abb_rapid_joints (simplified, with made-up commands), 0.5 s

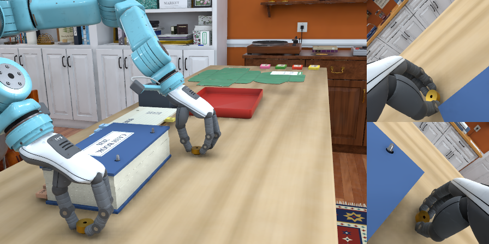R joints 109 41 -119 107 49 -55 84, 565 -189 16, -1 0 -100, 100 1 -1, 17, tips 15 31 124, 25 63 125, 6 62 124. L joints 108 28 -120 86 59 -49 78, 636 162 19, 0 0 -100, -100 -2 0, 18, tips 15 -30 124, 24 -63 125, 6 -63 125. Torso joints 255. Base. Camera 865 -625 309, -30 91 -27, 95 31 -2
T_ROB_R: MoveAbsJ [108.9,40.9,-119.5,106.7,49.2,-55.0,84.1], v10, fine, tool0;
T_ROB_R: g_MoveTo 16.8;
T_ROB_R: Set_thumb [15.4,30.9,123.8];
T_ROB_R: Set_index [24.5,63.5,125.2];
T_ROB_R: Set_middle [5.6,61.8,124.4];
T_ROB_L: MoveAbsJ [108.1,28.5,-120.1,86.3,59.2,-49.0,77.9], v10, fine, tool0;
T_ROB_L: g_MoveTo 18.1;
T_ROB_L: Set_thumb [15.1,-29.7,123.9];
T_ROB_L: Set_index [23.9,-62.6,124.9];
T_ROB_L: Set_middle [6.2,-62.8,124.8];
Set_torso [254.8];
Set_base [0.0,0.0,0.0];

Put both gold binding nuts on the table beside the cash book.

T_ROB_R: MoveAbsJ [108.9,41.0,-119.5,106.7,49.2,-55.0,84.1], v10, fine, tool0;
T_ROB_R: g_MoveTo 18.9;
T_ROB_R: Set_thumb [15.3,29.7,123.9];
T_ROB_R: Set_index [24.4,64.5,125.2];
T_ROB_R: Set_middle [5.9,62.8,124.3];
T_ROB_L: g_MoveTo 20.5;
T_ROB_L: Set_thumb [15.2,-28.6,123.9];
T_ROB_L: Set_index [23.9,-63.7,125.0];
T_ROB_L: Set_middle [6.2,-63.8,124.8];
Set_base [0.0,0.1,0.0];
